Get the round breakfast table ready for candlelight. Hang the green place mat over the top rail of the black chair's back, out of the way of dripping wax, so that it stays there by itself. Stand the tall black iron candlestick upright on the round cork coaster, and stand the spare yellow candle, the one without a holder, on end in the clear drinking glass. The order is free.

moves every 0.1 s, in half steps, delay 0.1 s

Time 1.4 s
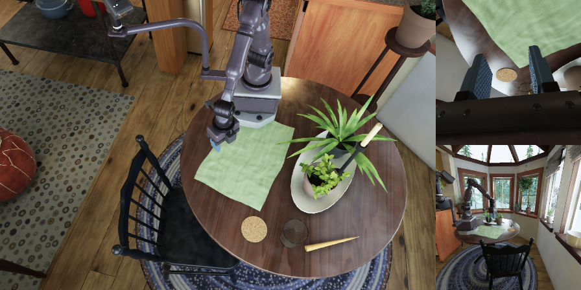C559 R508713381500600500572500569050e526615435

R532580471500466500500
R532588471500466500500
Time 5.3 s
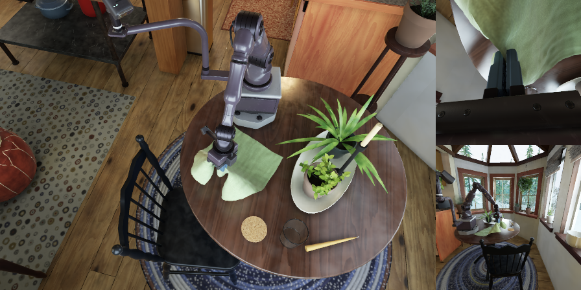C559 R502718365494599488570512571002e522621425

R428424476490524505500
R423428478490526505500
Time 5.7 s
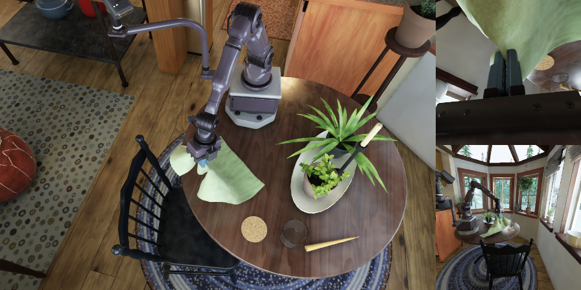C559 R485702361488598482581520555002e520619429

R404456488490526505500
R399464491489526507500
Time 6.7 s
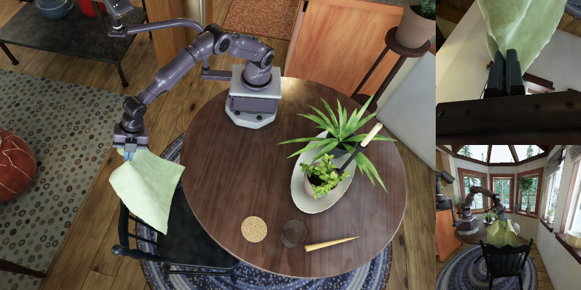C559 R427694360468590472593535509002e497636423

R393526501480516520500
R397534501480512525500
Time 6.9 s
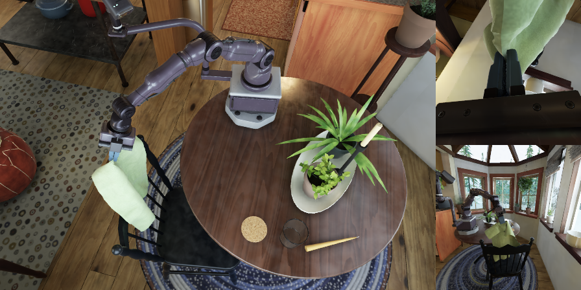C559 R415696360460586468591542500002e492643423

R404542501479510529500
R410546501478508530500
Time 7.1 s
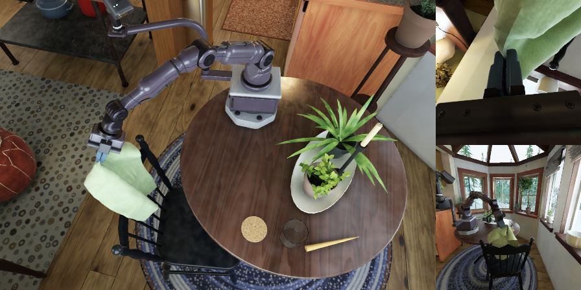C559 R404701361451579463586551493002e487649423

R419552500479508529500
R430558500480506527500
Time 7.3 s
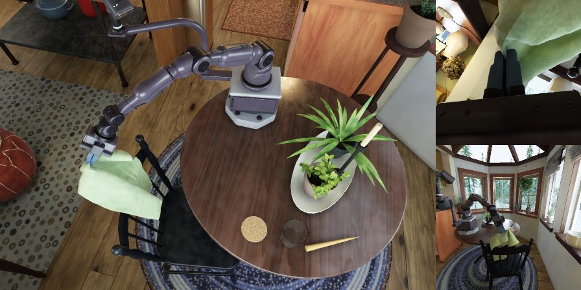C559 R395706361442570459580558486002e484656423

R445564499485504522500
R462568499489504517500
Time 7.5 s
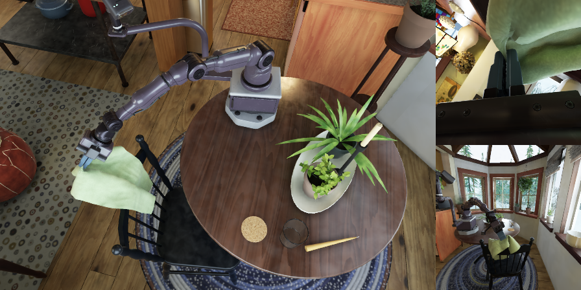C559 R389713361436563456575564482002e480664423

R473572499491502514500
R481570499493500512500
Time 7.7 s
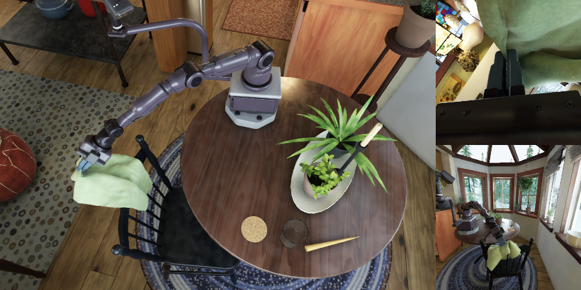C559 R385721361432558455571567478002e479672423

R488556498497500509500
R492538497498500506500
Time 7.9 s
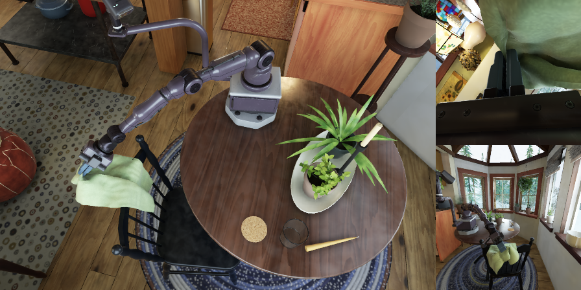C559 R384727361430554454568569477002e478679423

R496520499
R500506500499500502500
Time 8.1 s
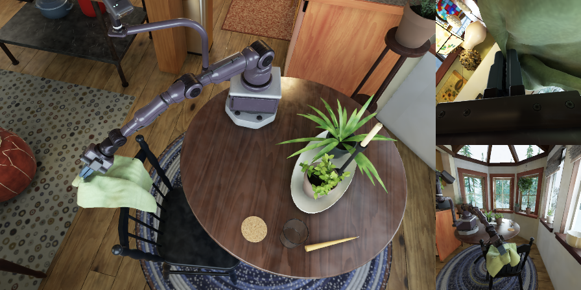C559 R383730361429553454568570477002e478682423

R500500500
hold
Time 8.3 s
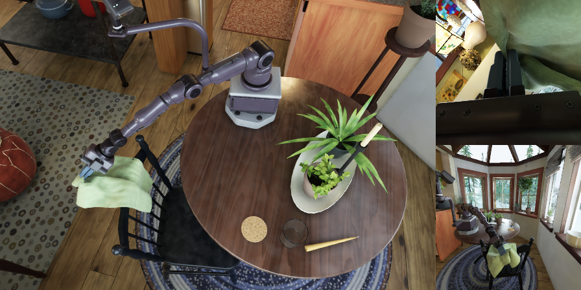C559 R383730361429553453567570477002e478682423

hold
hold
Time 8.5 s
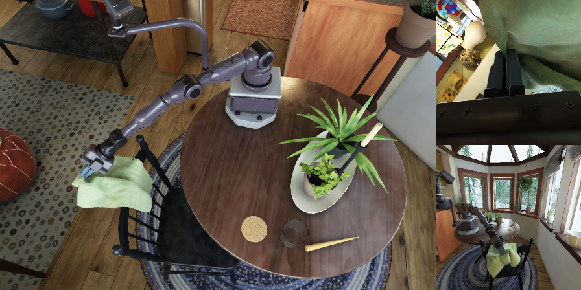C559 R383730361429553453567570477002e478682423

hold
hold
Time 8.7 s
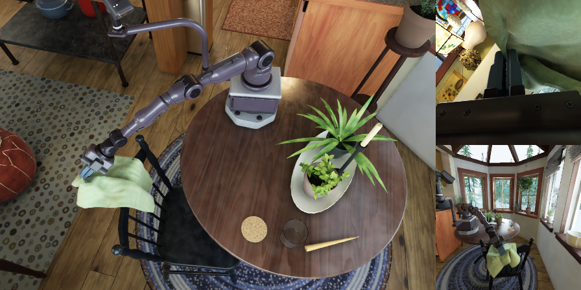C559 R383730361429553453567570477002e478682423

hold
hold
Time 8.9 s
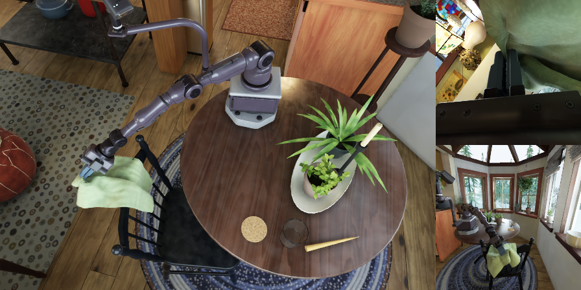C559 R383730361429553453567570477002e478682423

hold
hold
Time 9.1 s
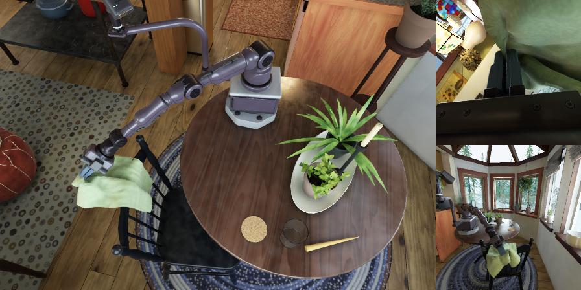C559 R383730361429553453567570477002e478682423

hold
hold
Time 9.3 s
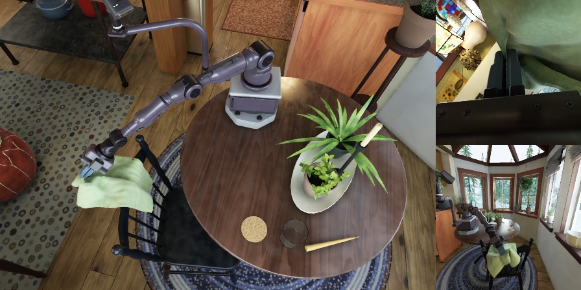C559 R383730361429553453567570477002e478682423

hold
hold
hold
